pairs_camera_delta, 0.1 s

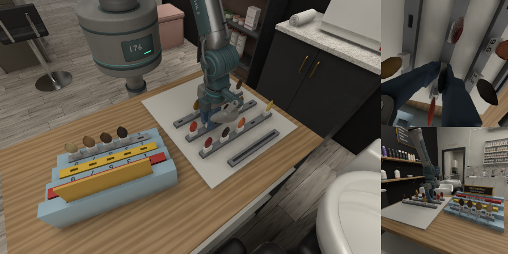R 70 -7 688, -2 65 76, 57 63 -53, 11. Base. Camera 551, 2 -65 -76

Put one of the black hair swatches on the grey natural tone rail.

position x=+1 y=-6 z=-7 rotation rx=+0.0 ry=+0.0 rz=+0.0 grip=-3
